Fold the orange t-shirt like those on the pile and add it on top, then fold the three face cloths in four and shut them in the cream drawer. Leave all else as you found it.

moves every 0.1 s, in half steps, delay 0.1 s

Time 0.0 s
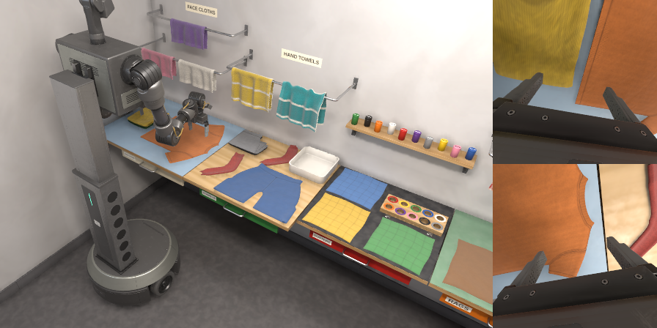C536 R440800730500600500581500442110e410759660 L355810790500600500581500442110e307760729

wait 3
Le510500492
hold
Le516498493
hold
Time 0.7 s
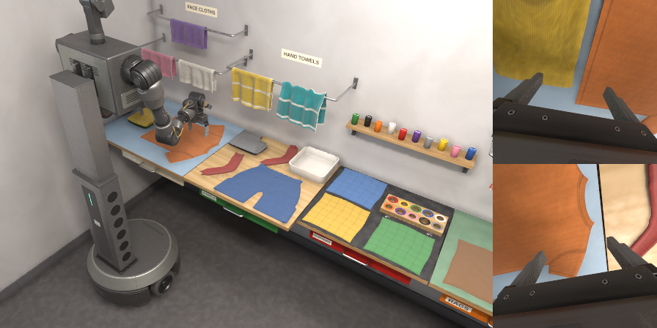C536 R440800730500600500581500442110e410759660 L355810790500600500581500442110e308760728

Le517498498
hold
Re488500506
Re481498510
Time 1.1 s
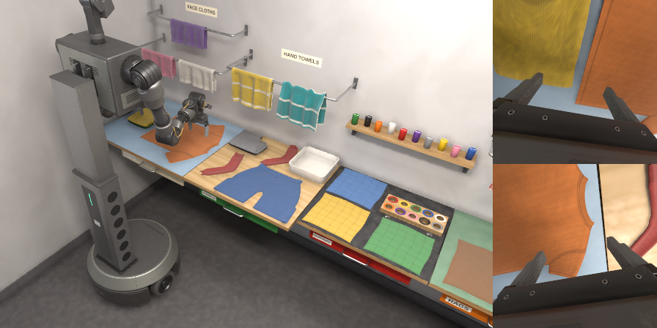C536 R440800730500600500581500442110e410759660 L355811790500600500581500442110e311760727

hold
R493486494502498498500e478500505 L500484490502502498500
R485466484505494497500e464504498 L503454468505508495500
R485468484505494497500 L503442458505510495500e521504445
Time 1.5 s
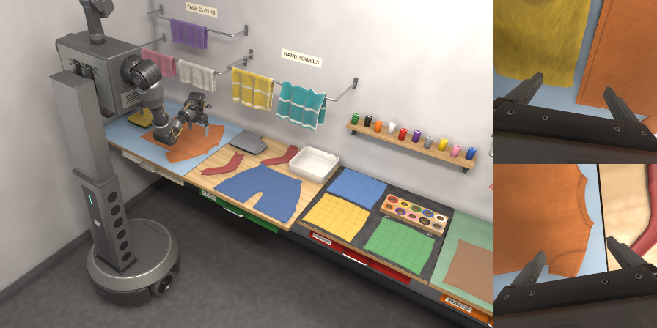C536 R439799730500600500582500442110e406759661 L355810790500600500581500441110e311760727

L500464471503506497500
R498498498 L500488490
hold
hold
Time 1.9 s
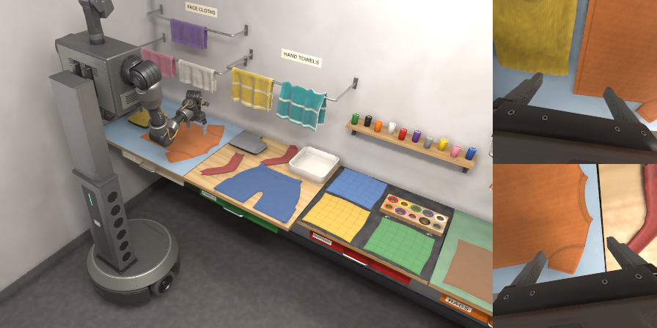C536 R437795728502600503583500444110e402759661 L355802784503600503578500438110e314761719

hold
hold
hold
R500498498 L500498498
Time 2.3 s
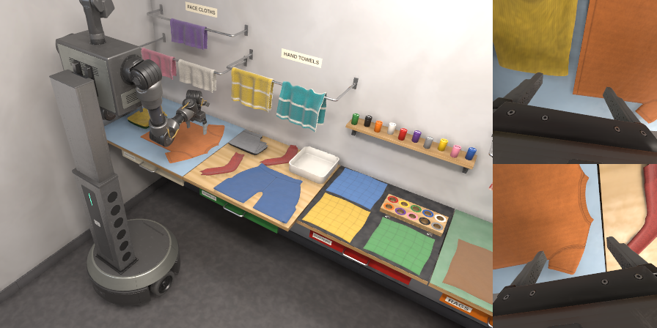C536 R437795728502600503583500444110e402759661 L355802784503600503578499438110e314761719

hold
hold
hold
R515492479504510493500 L504494501510502492500
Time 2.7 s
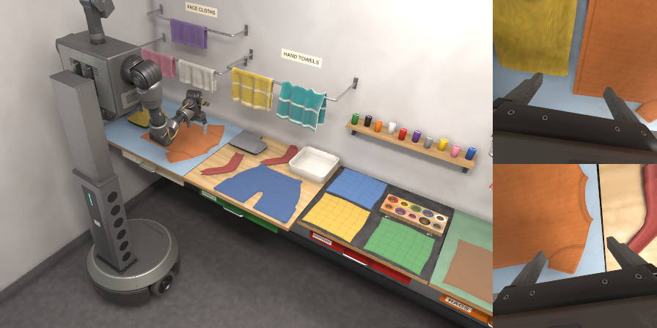C536 R437795728502600503583500444110e402759661 L355802784503600503578499438110e314761719

R534484459508522483500 L508486502520502482500
R543478444509528477500 L510480502526504477500
R544476442509530477500 L510478500524504477500
R543478446511528478500 L512480503524504477500
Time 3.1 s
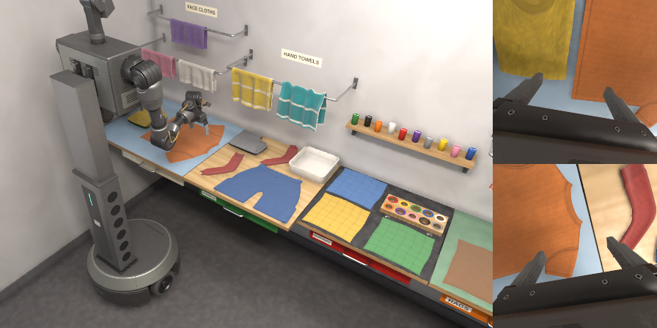C536 R443792722512599506575495435110e405761652 L356800784512598514577499437110e310762715

R547480447511528478500 L511480507526502477500
R544478449509528479500 L511480507526502477500
R542478450509528479500 L509480504523502479500
R526486467505518487500 L506486499514502485500
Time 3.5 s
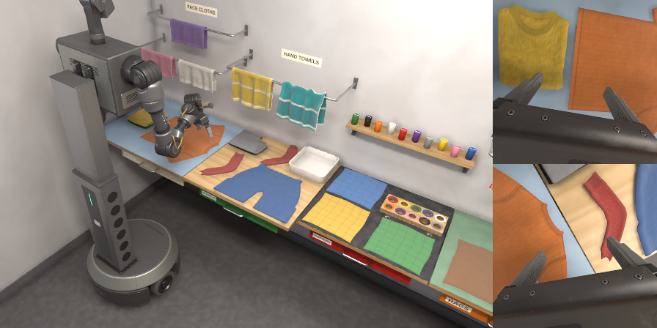C536 R452787711528596509560490420110e414762637 L359795785527591530576499435110e299763711

L502494498506502493500
hold
R502500502500500500500
hold
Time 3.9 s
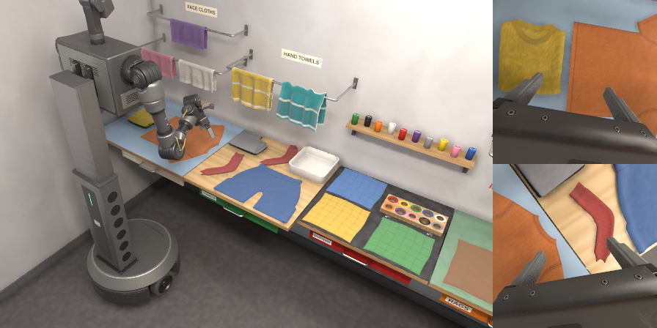C536 R455786707534594509553489416110e418761632 L360793785534587536575498434110e292763711

hold
hold
L500500500
R502502500
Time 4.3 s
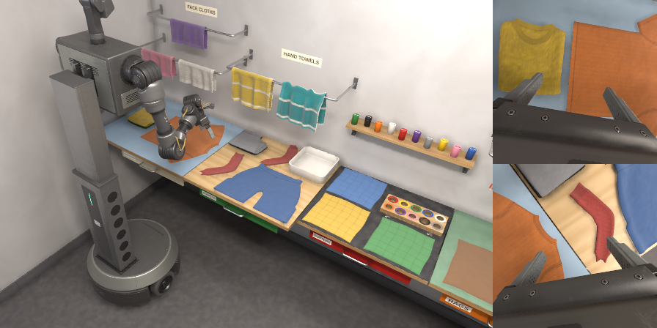C536 R455785707534593509552489416110e418761632 L360793785534587536575498434110e292763711

hold
L500500502
hold
hold
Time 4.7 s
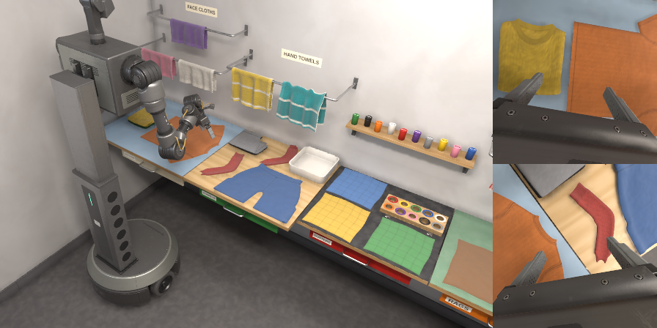C536 R456786707534594509552489416110e418761632 L360794785534587536575498434110e292763711

L500500500
R509494490501506494500 L502496502505500495500
R526486469505516487500 L507486504515502487500
R538478451508526481500 L510480502521504480500
R541476444511528480500 L508478500524504477500
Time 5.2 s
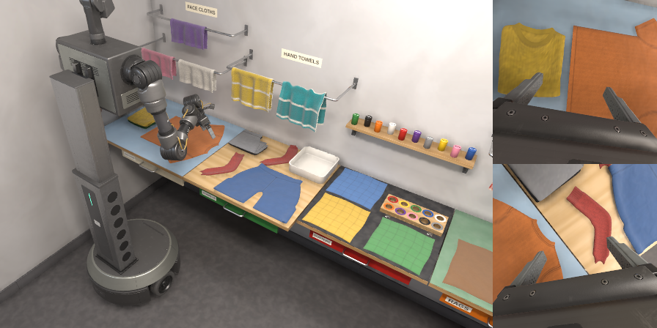C536 R458785704539592509548489413110e422760628 L360792786537584540575499433110e285763714

R544476442511530478500e559472438 L511476498524504475500e422482519
R544478442509528477500 L508476500526504477500e446486496
R545476445509528477500 L510474502526502477500e468492478
R544476442509530477500 L510474502526502477500e478496468
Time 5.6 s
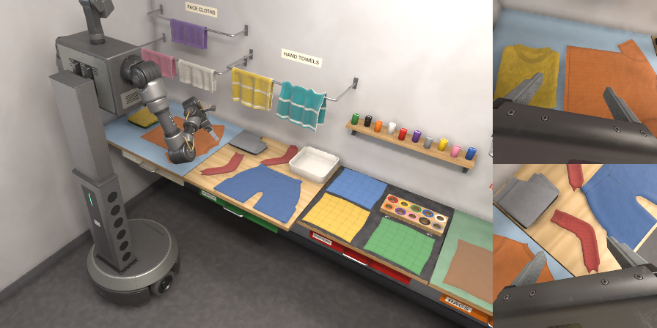C536 R467780693553584507528490404110e434755616 L362788786550570551572498431110e268760719

R542476442511530480500 L510476500524502477500e483498467
R541476444511530480500 L508474502524504475500e484498470
R541476444509528479500 L506474501526504477500e486496472
R541474444509528477500 L506474499526502477500e487496477
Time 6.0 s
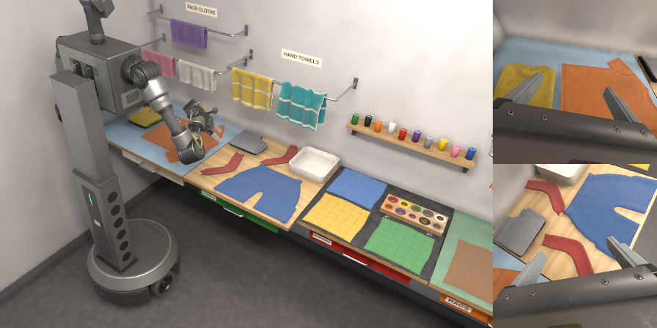C536 R476775682566575500506495400110e445747607 L364783786561551561571499430110e265759713

R533480454508522481500 L506480499520502482500e491498484
R518490475504512491500 L504490499510502490500
hold
hold
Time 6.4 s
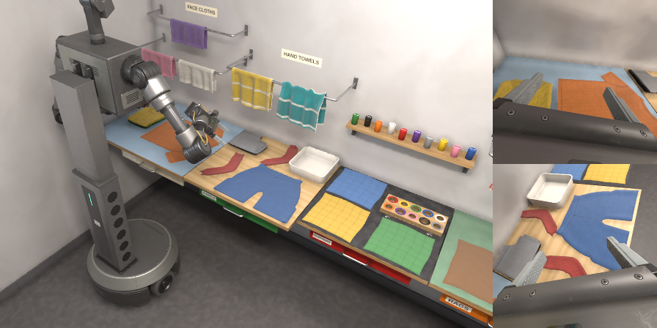C536 R482771673574567494491501400110e452741602 L365779786567534566570501428110e263758709

hold
hold
hold
hold
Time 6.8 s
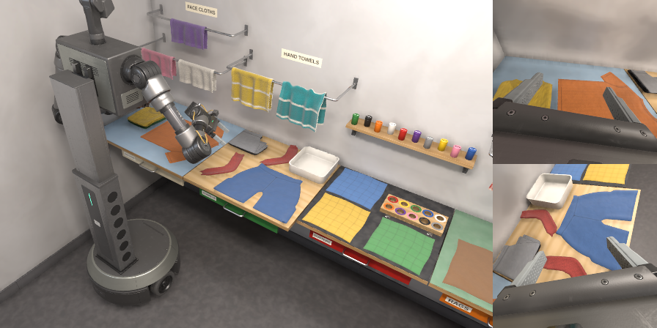C536 R482771673574567493491500400110e452741602 L365779787567534566570501428110e263758709

L502500500
hold
hold
hold
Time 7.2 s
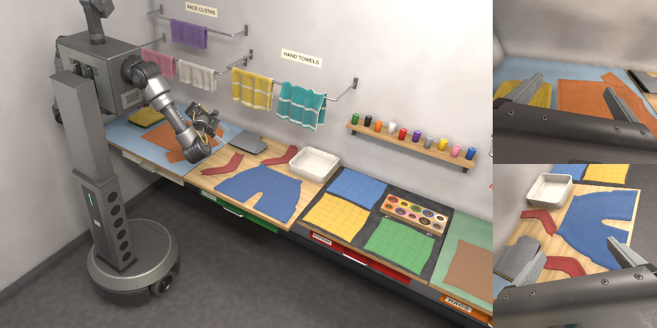C536 R482771673574567493491500400110e452741602 L366779787567534566570501428110e263758709

R472516506496490509460 L497510495496506509460
R444532512492480519460 L494520488489512520460
R425540516491472523460 L493524486486516527460
R425538516491472523500 L491524486486516527460
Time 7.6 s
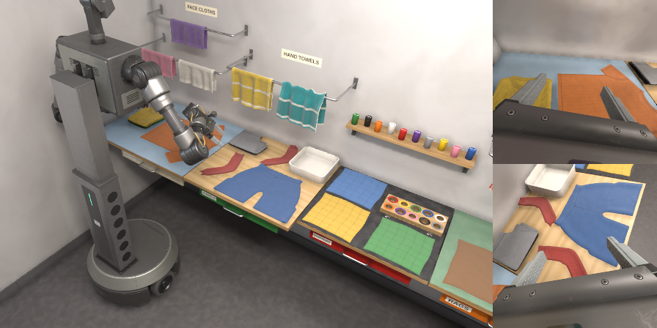C536 R475775674569573497500496400110e449743601 L365781785567543560566503425092e261758712

R427538516491472523500 L491526486488516528460
R427540514489472522500 L493526484488516528470
R429540515491472523460 L493524484488516528500
R429540515491472523460 L491524484486516526500
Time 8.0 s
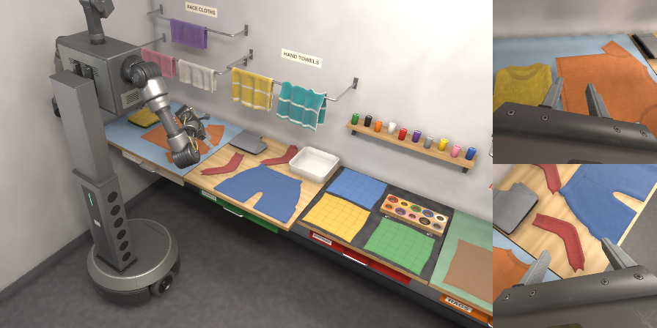C536 R460783677557582504521490403085e440747600 L364786782563561548556507418040e258756722

R425538514490472524463 L489524485486516527500
R426538512490472524500 L489524485486516527500
R426538512491472523500 L491524486486516527500
R427538512491472523500 L491526484486516527500
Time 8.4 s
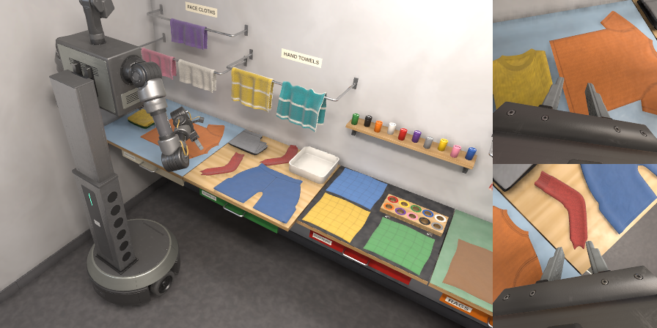C536 R445791679541591508541489410040e428752600 L362791779555575536546509412040e258753736

R519488498503508495500 L500500500500500500500
hold
hold
hold
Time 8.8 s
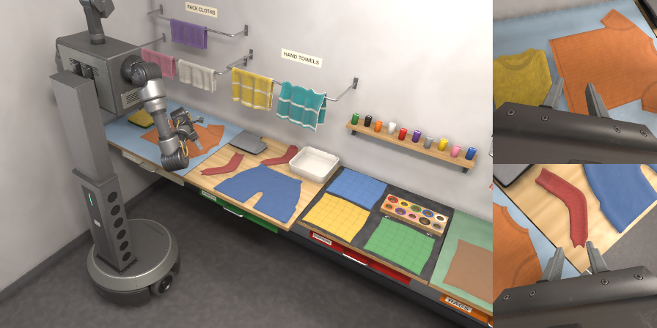C536 R446791679541591508541489409040e427752599 L362791779555575536546509412040e258753736

hold
R500502500 L498502500
R502514498e500516502 L500514500e500514500
R502532500e498534502 L500532500e500532502
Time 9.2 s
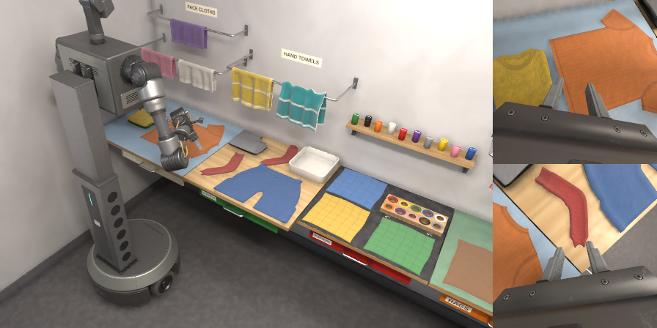C536 R446791679542591508540489409040e427752599 L362791779555575536546509412040e258753736

R500546500e498546502 L500546500e500546500
R500548500e502546500 L500550500e500546498
R500544500e502546500 L500546500e500546500
R500534500e498540502 L500532498e502538502
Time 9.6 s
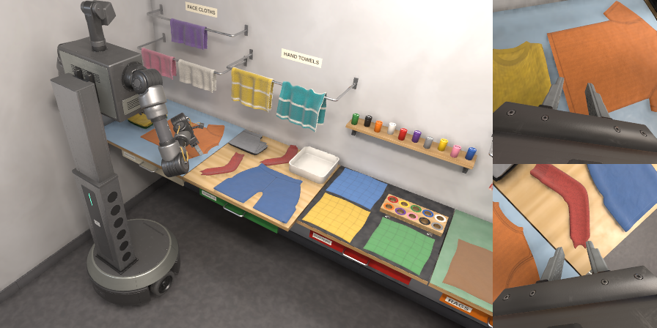C536 R446800679542591508540489409040e427760599 L362801779555575536546509412040e258760736

L500512500
hold
hold
hold
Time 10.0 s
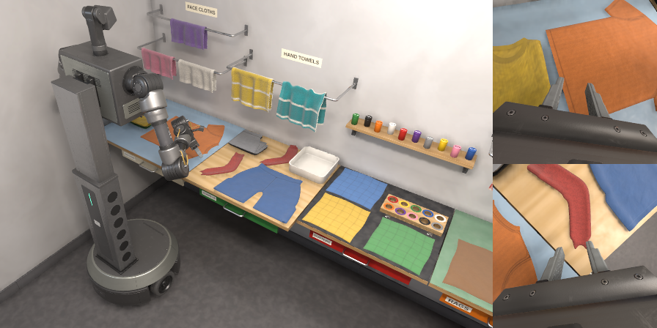C536 R446803680542591508540489409040e427765599 L362803779556575536546509412040e258765736

hold
hold
Le515516471
L502500500e530528441
Le540532425
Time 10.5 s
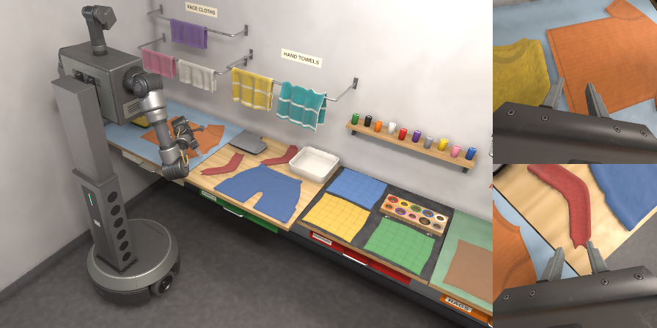C536 R446803680542591508540489409040e427765599 L362803779556575536546508412040e259766735

Le545528426
Le550526425
Le555524430
L498500500e543516448
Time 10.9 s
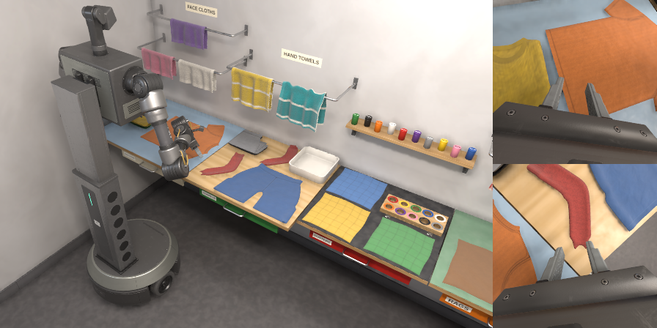C536 R446803679542591508540489409040e427765599 L362803779556575536546508412040e268772720

Le522506474
hold
hold
L500502500
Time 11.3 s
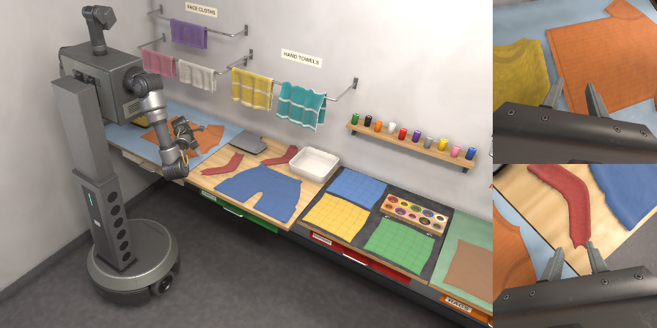C536 R446803679542591508540489409040e427765599 L362803779555575536546509412040e274774713

hold
R494502501500498502500 L500502498498496502500
R474512504496490507500 L495506495490486506500
R456522506493484513500 L492512492483476511500
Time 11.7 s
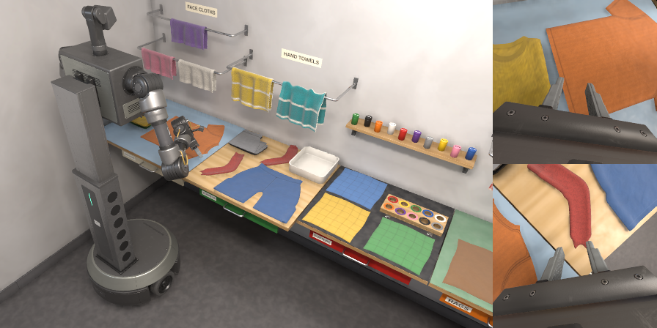C536 R445803680541591508542489410040e426765599 L362804779554576536548508412040e274774713

R447526508493480515500 L488516491480472514500
R445526508492480517500 L488518491480470514500
R444526510492480517500 L488516491480470514500
R444526510494480517500 L489516487480470514500
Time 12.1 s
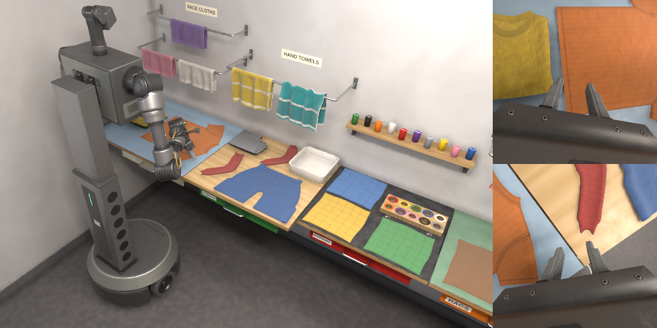C536 R435809681530595507555490417040e418768601 L359807777540585535564501423040e281775711

R447524508494480517500 L490516490480470514500
R445526506492480517500 L488516489480470516500
R445524508492480517500 L488516489478470516500
R445526508492480517500 L489516487478470514500
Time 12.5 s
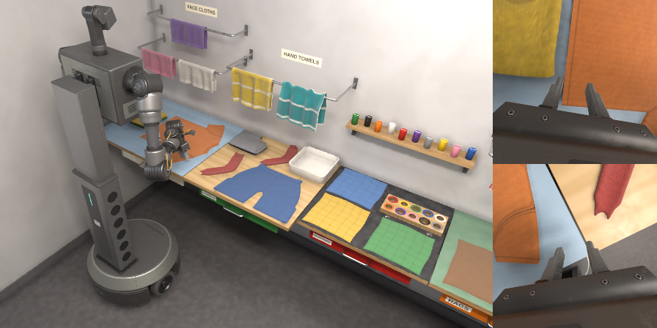C536 R424814683518598506567492426040e406771603 L357810774525593529578498438040e289776709

R447524508494480517500 L491514488480470514500
R447524508495480515500 L489514487480470514500
R447524508493480515500 L489514487480472514500
R452522505493482515500 L491514488483474513500
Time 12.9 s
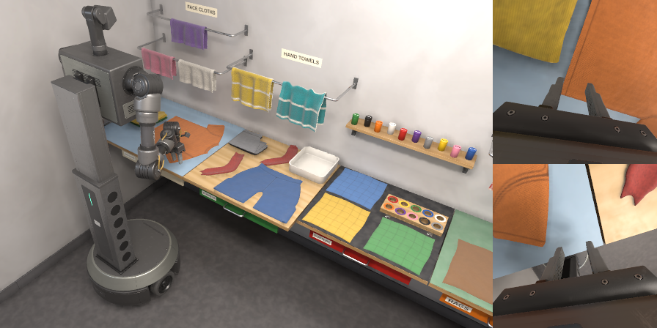C536 R413819684506600503577497437040e394772607 L355813772511598518590498456040e296776709

R472512504496488509500 L495506493490484508500
hold
hold
L500500500
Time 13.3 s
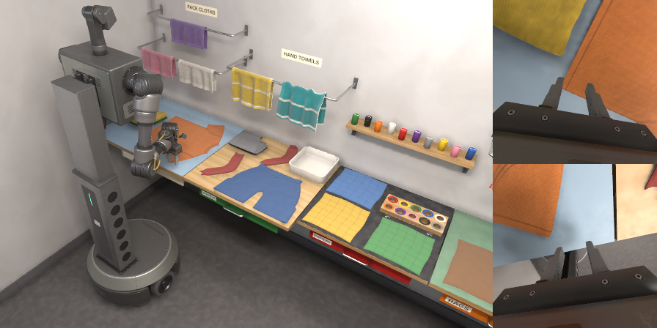C536 R408821685500600500582500442040e389772610 L354815770505599513594500465040e300776710

hold
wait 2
L498500502
hold
hold
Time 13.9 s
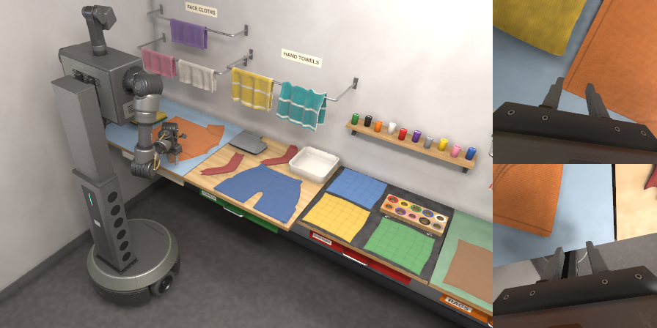C536 R408821685500600500582500442040e389772610 L354815771505599513594500465040e300776710

hold
R500502508500486500500 L500504500498488500500
R499504514500472500500 L498508500498476500500
R498506516500464500500 L498510500496470499500
R496506516500462500500 L496512499496470499500
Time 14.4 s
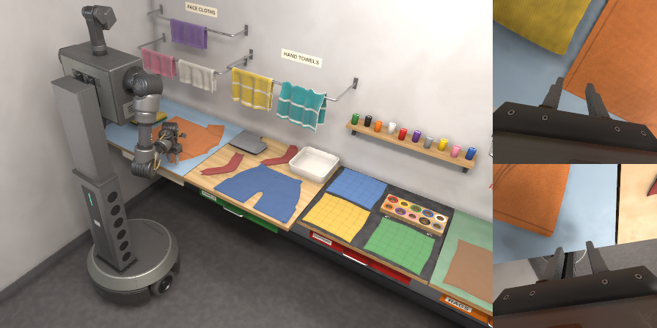C536 R408821686500600500586500450040e389773611 L354815770504599512596499472040e299776710

R496504516500462500500 L498510498496468499500
R496504516500462500500 L499510496498468500500
R496504516500464500500 L498510498496470499500
R498504516500464500500 L497510497496470499500
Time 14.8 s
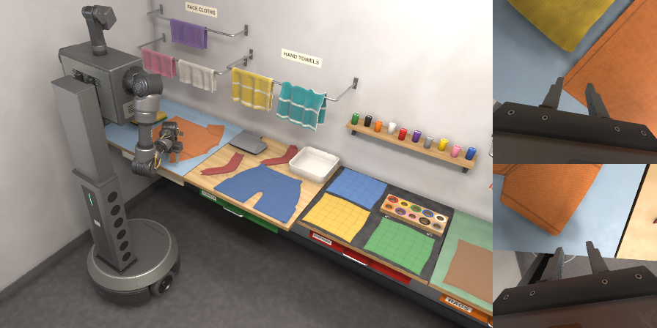C536 R407822689500600500597500474040e389773614 L353817770502599511600498494040e297776712

R498504516500464500500 L498510498496470499500
R498506516500462500500 L498510498498468500500
R496506516500464500500 L498510498496470499500
R496504516500464500500 L498510498496470499500
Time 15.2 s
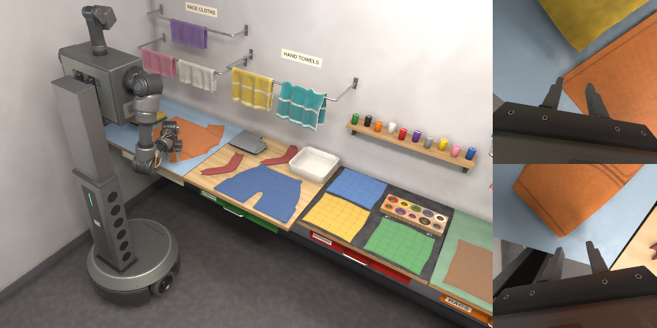C536 R406823692500600500600500500040e389774618 L353820770501600509599498516040e296776713

R496504516500464500500 L498510498497470497500
R498504516500462500500 L498508498498470498500
R498504516500464500500 L497510495496470499500
R498504516500464500500 L497510497496468499500
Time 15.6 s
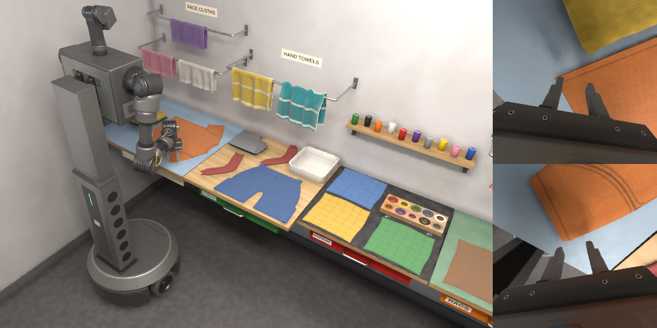C536 R406824696500600500597500526040e389774621 L352822769500600506593497536040e296776713

R498506516500464500500 L498510498496468499500
R498504516500462500500 L498510498496470499500
R496504516500462500500 L498510498496470499500
R496504516500464500500 L498510498498470500500
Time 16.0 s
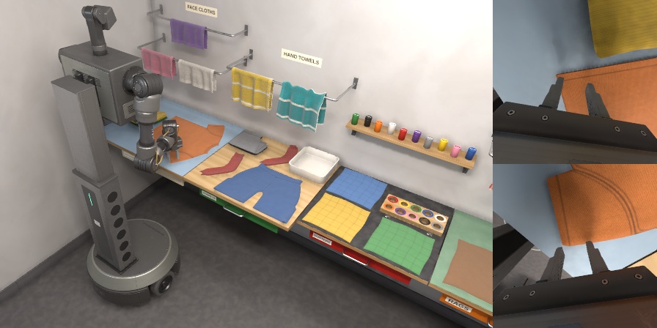C536 R405825699500600500587500550040e389775625 L352824769500600504583498556040e296776713

R496506516500464500500 L498510498498470500500
R498504516500464500500 L498510498496470499500
R498504516500462500500 L498510498496468499500
R498506516500466500500 L500510498496470499500
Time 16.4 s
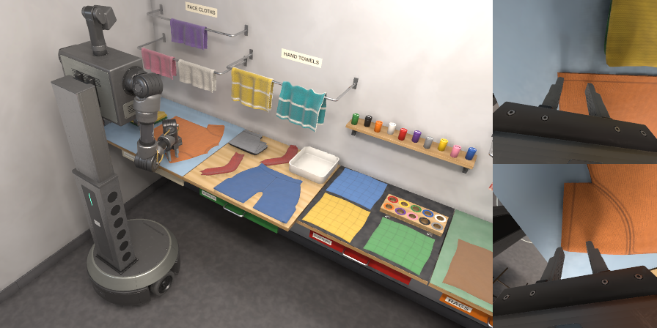C536 R405826702501600500571500571040e389775628 L352826768500600501569499572040e296776713

R498512510500478502500 L500514498498482500500
R499516504 L500516498
R500512500 L498512498
hold
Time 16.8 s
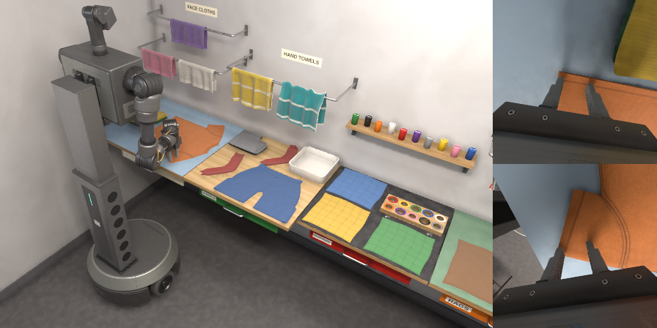C536 R404829704500600500558500581040e389775631 L352829768500600499558500581040e297776713

hold
hold
hold
R500504500 L500504500
R500508500 L500508500
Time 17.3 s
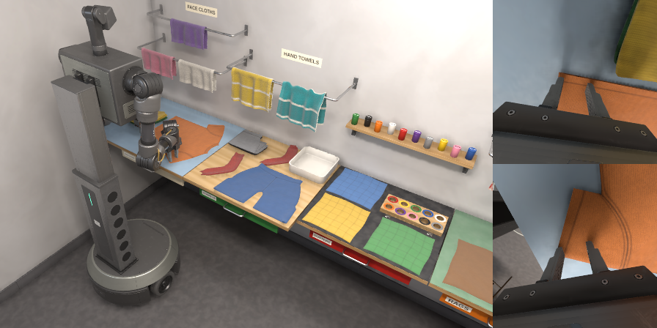C536 R404829704500600500558500581040e390775631 L351829768500600500559500581040e297776713

R500510500 L500510500
R500510500 L500510500
hold
R500506500500500500500
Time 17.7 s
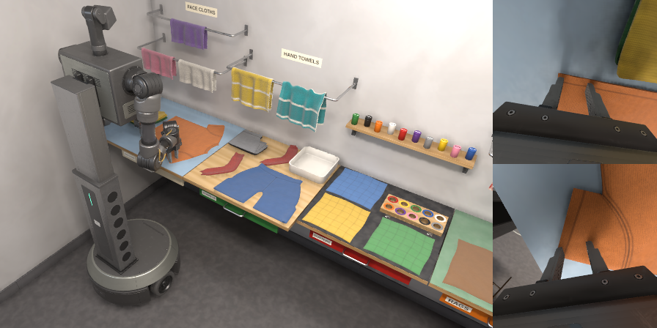C536 R404830704500600500558500581040e391775630 L351830768500600500559500581040e297776713

hold
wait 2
R502506500500500500494 L502506502500500500494
R503504503500500500490 L503506505500500500490
R505504505 L505506505
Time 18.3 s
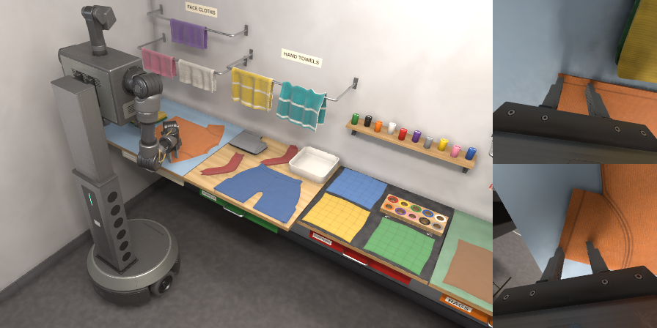C536 R404830704500600500558500581035e391775631 L352830768500600500559500581035e297776713

R505504507500500500492 L505506507498500500493
R505504507 L505506507
R505504505500500500495 L505506505500500500494
R507504506 L505506505
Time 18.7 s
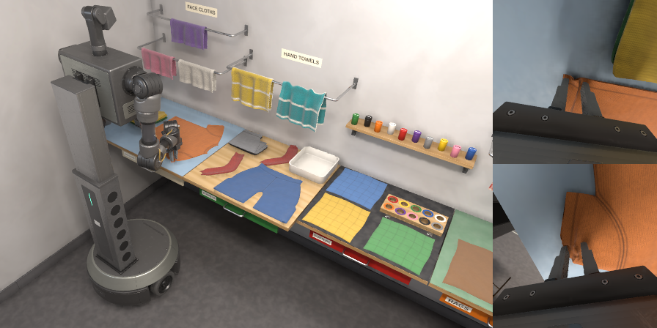C536 R405830705500600500558500581023e391776632 L352830769501600500558500581023e298776714

R507504506500500500494 L503506507500500500495
R506504508 L505506507
R505504507500500500494 L505506507498500502494
R505504507498500500494 L505506507500500502494
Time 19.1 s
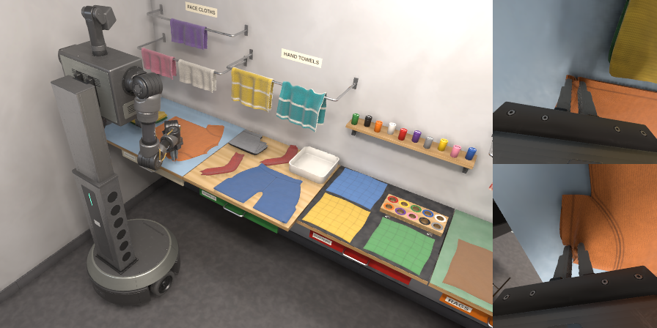C536 R406830707500600501558500581012e392776633 L353830770501600500558499581012e298776715

R505504505 L505506505500500500500
hold
L502506502
hold
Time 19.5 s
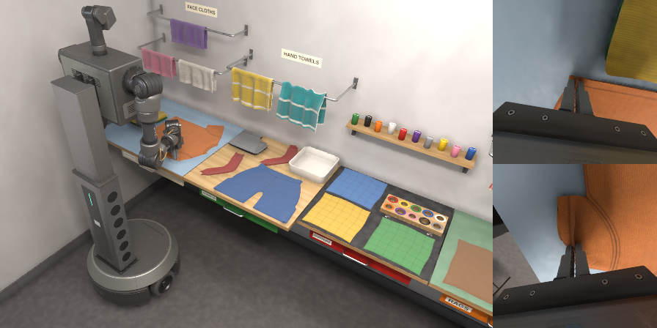C536 R407830708500600500558500581004e392776634 L354830771500600500558500581004e299776716

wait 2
R506480508 L502496502
R513456515 L503486505
R519444525 L505480507
R520446529 L505478507
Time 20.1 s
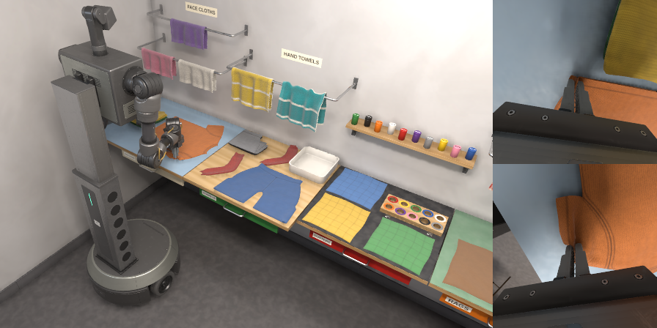C536 R408826709500600500558500581004e389775636 L354829771500600500558500581004e300776716

R523448532500500498500 L505480507
R527452535e509496543 L506482510
R530458540e526498541 L508484512
R531462544e531496542 L509486512
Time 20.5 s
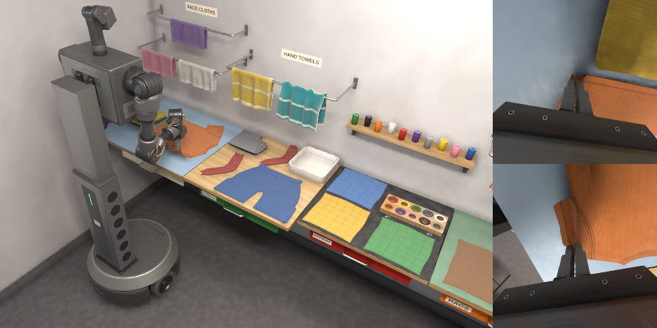C536 R412816715500600500558500581004e387774645 L355825773500600500558500581004e301775717

R533468544e537496543 L508488510
R534474547e537494545 L508490512
R536482547e536492547 L508492512
R538488552e538488548 L509494512
